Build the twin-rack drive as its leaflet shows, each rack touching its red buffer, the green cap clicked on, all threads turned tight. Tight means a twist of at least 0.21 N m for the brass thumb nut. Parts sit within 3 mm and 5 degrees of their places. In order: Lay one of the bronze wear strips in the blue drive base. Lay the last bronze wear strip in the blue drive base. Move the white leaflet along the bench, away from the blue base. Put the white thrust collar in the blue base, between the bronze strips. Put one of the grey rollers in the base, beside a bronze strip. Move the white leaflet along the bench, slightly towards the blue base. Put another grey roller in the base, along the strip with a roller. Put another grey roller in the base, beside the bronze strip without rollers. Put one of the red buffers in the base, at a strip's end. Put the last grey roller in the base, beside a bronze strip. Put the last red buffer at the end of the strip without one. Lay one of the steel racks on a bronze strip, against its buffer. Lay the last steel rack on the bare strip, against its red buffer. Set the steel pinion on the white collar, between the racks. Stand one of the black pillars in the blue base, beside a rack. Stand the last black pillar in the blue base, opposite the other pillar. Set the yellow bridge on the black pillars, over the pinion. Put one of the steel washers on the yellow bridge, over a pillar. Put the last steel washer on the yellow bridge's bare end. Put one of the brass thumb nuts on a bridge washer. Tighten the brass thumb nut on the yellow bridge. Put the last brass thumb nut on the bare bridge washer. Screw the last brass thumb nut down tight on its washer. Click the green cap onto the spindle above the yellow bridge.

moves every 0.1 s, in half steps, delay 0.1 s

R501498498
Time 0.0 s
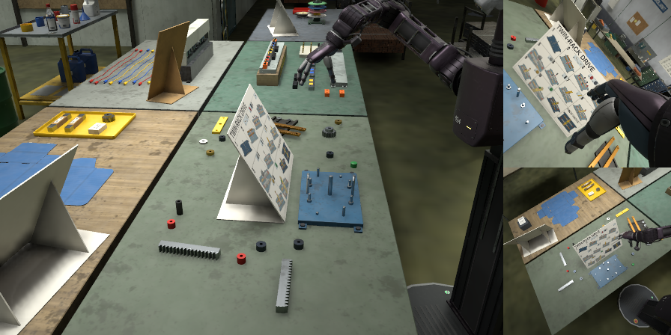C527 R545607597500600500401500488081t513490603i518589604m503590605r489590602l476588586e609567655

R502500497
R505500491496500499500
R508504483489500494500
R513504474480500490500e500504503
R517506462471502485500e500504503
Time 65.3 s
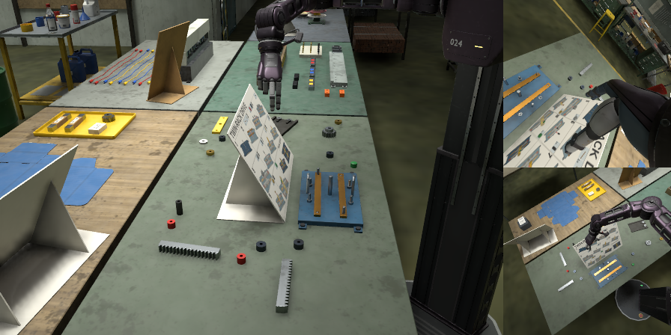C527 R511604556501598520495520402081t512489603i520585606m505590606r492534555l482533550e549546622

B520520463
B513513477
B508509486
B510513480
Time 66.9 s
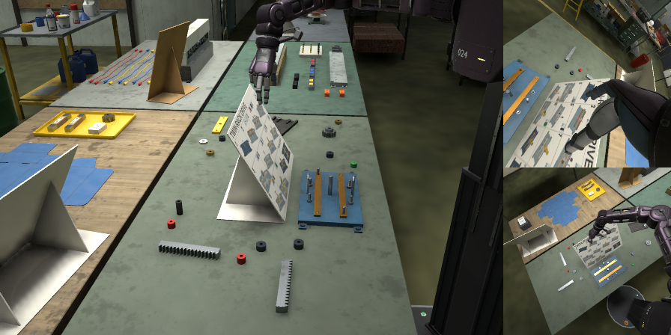C527 R508604568508598519463521409081t512489603i520585606m505590606r492534555l482533550e565546618

B516537447
B518542442
B517539447
B513530458
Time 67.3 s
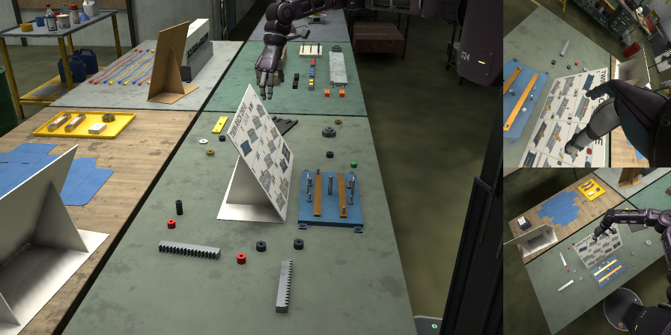C527 R512603572510598518451521415081t512489603i520585606m505590606r492534555l482533550e574546615

B507517476
hold
hold
hold
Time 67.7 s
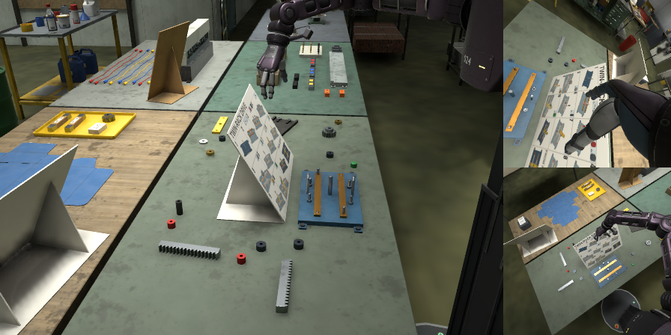C527 R514604576512598517446520419081t512489603i520585606m505590606r492534555l482533550e580546613

hold
hold
hold
hold
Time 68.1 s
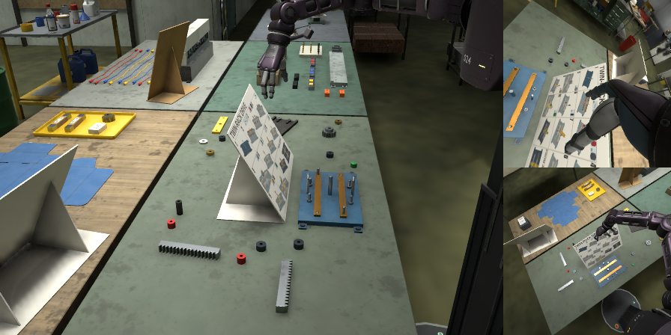C527 R514604574512598517446521419081t512489603i520585606m505590606r492534555l482533550e579546613

hold
hold
hold
Rt500502501i500502500m500499500
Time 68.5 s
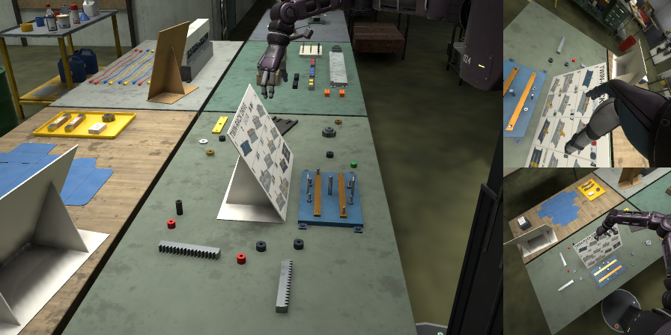C527 R514604575512598517446521419081t512489603i520585606m505590606r492534555l482533550e580546613

R500498497500506500500t500517502i500490500m500488500
R496500499500514500500t500513501
R487500500500528500500t500510500i500490499m500489499
R480500500500540500500i500490500m500489500
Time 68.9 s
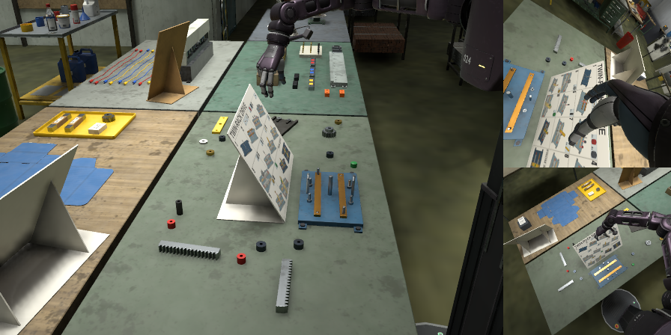C527 R512604575513598516439521424061t512502606i520575605m505578605r492534555l482533550e579546613

R474500500502554501500t500503498i500489500m500488500
R469502501502562501500t500503498i500495500m500489500
R469502501502564501500t500510500i500496500m500495500
R469502501500566500500t500504500i500497499m500498499e481490482
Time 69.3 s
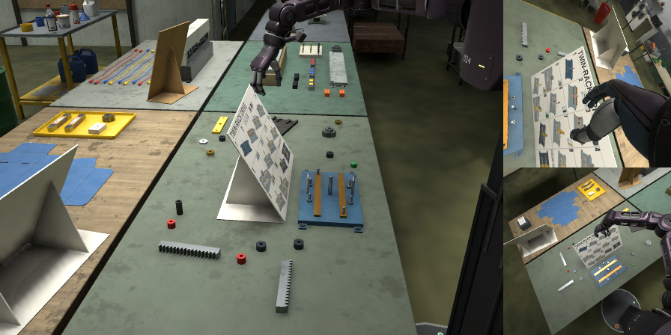C527 R506605576519598510414521454044t512508604i520566605m505565605r492534555l482533550e577545611

R469500501500568500500t501514499i500491499m500493498r500500498l500500499e480488480
R469500501500566500500t500501500i500499500m500499500r499500500l501500500e482488478
R473502502502558501500t501510499i500496500m500495500r500500499l500500499
R478500503502550501500t500499500i500504500m500503501r500500501l500500501
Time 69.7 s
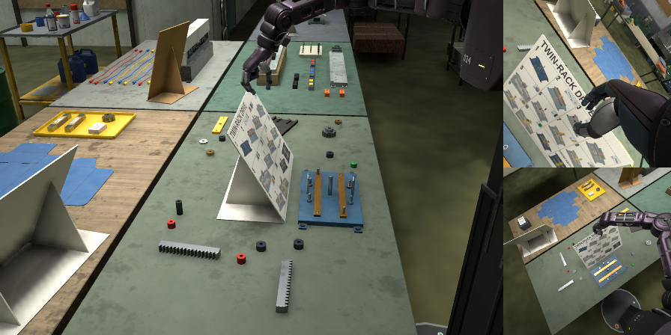C527 R500605576521598501402521495032t513517604i520561605m505561605r491534555l482533549e573543606

R484498500502536501500i500503500
R491500498502524501500
hold
hold
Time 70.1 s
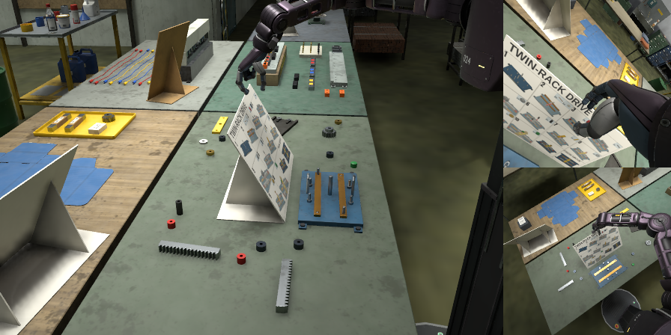C527 R497605576521598498403521513035t513516604i520563605m505563605r492534555l482533550e571543604

hold
hold
Rt500499500
R504498498
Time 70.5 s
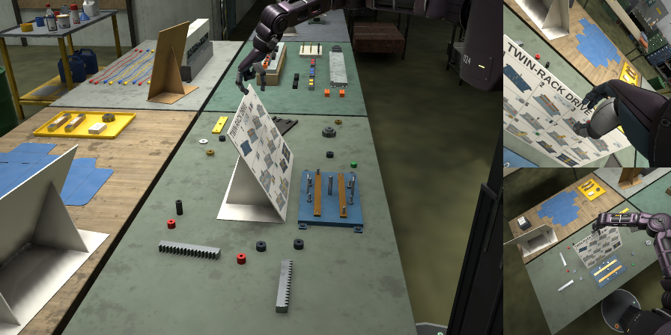C527 R497605576521598498403521514035t513516604i520563605m505564605r492534555l482533550e571543604

hold
hold
hold
R493500499
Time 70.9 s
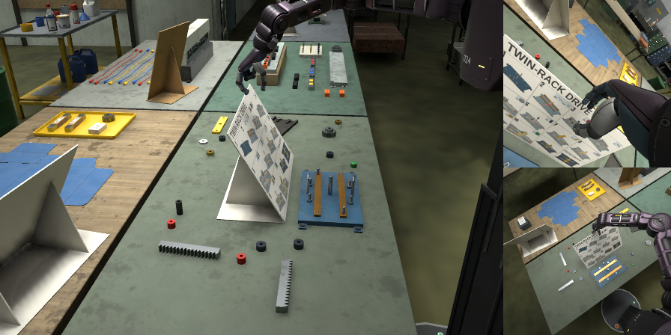C527 R498605576521598498403521514036t513515604i520563605m505564605r492534555l482533550e571543604

R482504501
R463514502498502499500
R451522504
R458532502
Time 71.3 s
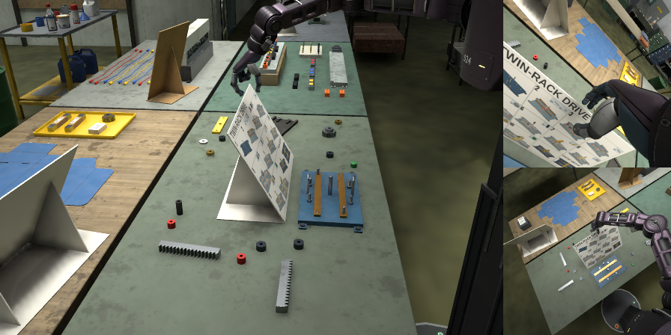C527 R491608577521598496403522514036t513515604i520563605m505564605r492534555l482533550e566546598

R473540502500500503500
R493546499
R504546498t500505500i500496500m500495500
R510538497
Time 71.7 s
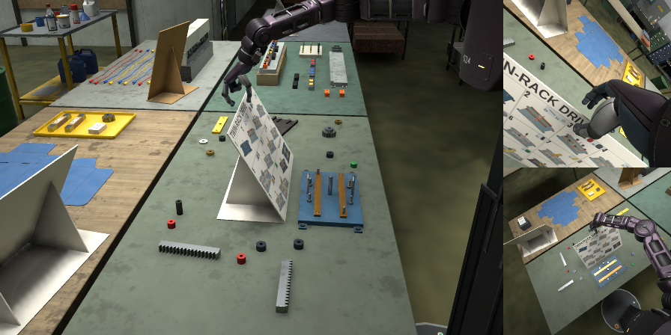C527 R487617577521598496403521514034t513516604i520562605m505563605r492534555l482533550e564552594

R510528497i500496500m500495500
R507516498t500504500i500496500m500495500e500502500
Ri500496500m500495500
Rt500503500i500496500m500495500
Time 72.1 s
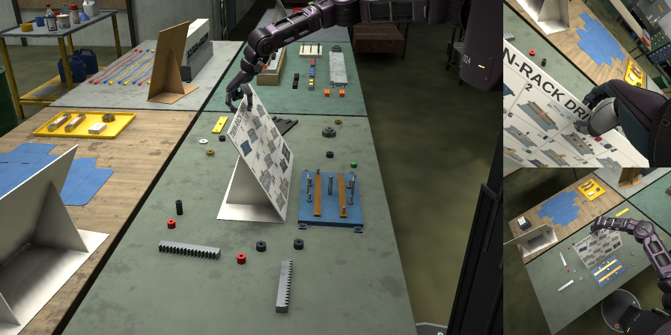C527 R488621577520598497403521514022t513521604i520557605m505556605r492534555l482533550e564553594

Rt500503500i500496500m500495500
Rt500504500i500496500m500495500
Ri500496500m500495500
Rt500504500i500496500m500495500
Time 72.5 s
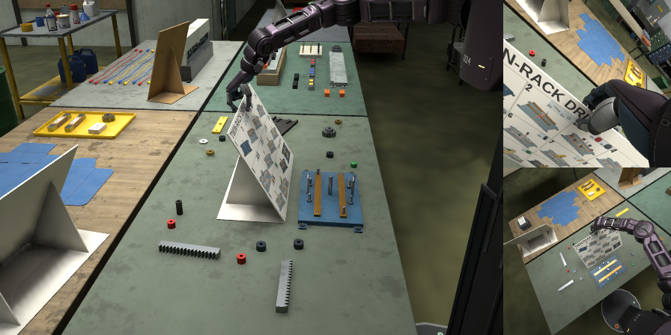C527 R488621577520598497403521514013t513525604i520552605m505549605r492534555l482533550e564553594

Rt499504500i500496500m500495500
Rt499504500i500495500m500495500
Rt500504500i500495500m500495500
Rt500504500i500495500
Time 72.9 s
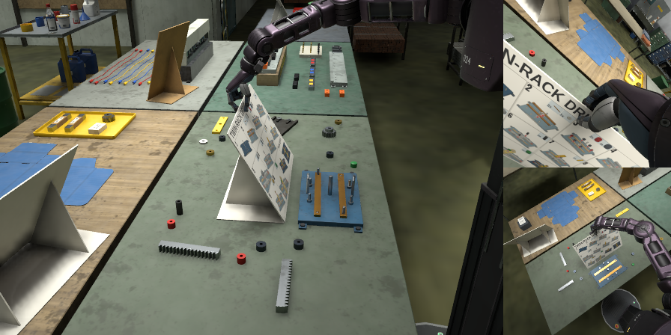C527 R488621577520598497403521514003t512529604i520546605m505544606r492534555l482533550e564553594

Rt500501500i500496500m500499499
Rt501511496i499496498m500494496r500500499l500500499
Rt503523490i497491495m499488493r500500497l501500498
Rt504530484i497487493m498484490
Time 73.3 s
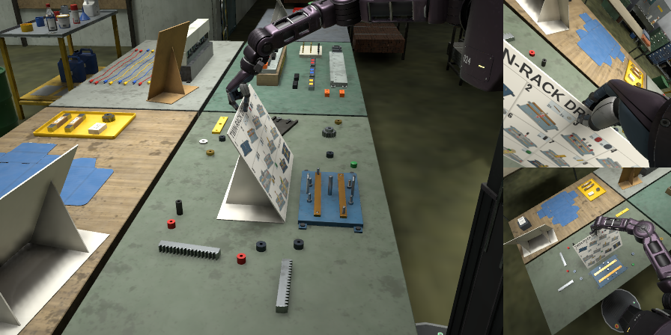C527 R488621577520598497403521514000t513532604i519543605m506543605r492534554l482533549e564553594

R508494496t504528485r500500498l501500498
R517490495i499486493m497483490r500500498l500500498
R529484495t505528485i502486493m498485491r500500498l500500498
R539478493m498483489r500500498l500500498
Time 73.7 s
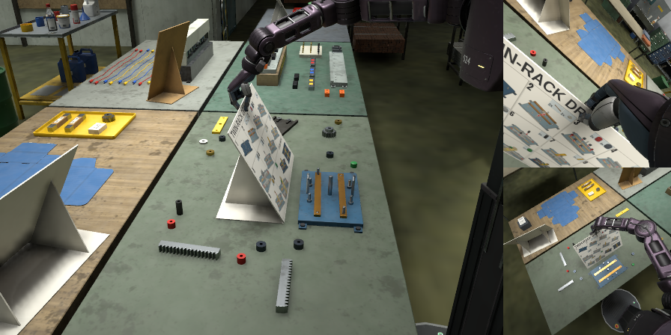C527 R490620577520598497403521514000t513533603i519543605m506543606r492534552l482533547e565552595

R546476490i497488494r500500498
R546476490i498487494r500500498l500501498
R547478492
R546480490
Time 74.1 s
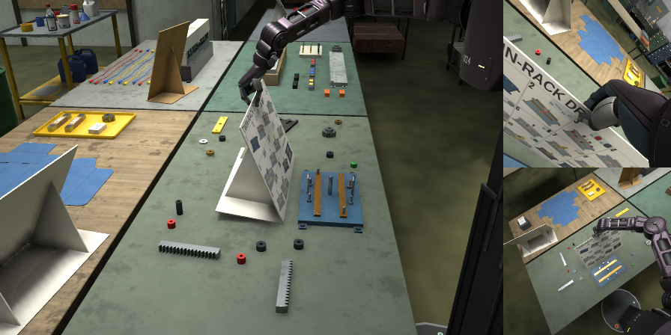C527 R499616576520598497403520514000t513533604i516543605m505542605r492534549l482534545e571548604

R543476491t503528485i500486493r500501498l500501499
R536466493
R525454494e516472515
R511446493i497488494m499486491r500501499l500501499
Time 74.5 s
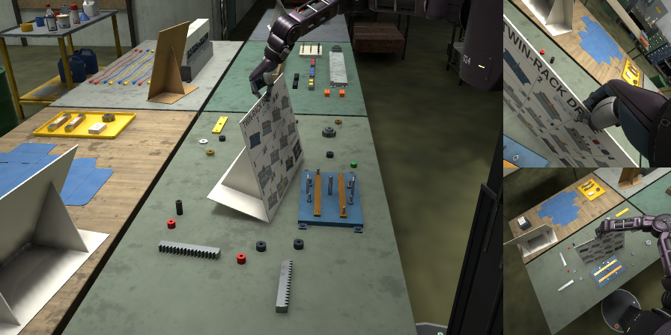C527 R506610575520598497403520514000t514532604i520543605m505541605r492535547l482535544e575544609

R498448483
R484460465
R475476447t502528485i501486493r499501500
R470490435t501528485i501484492
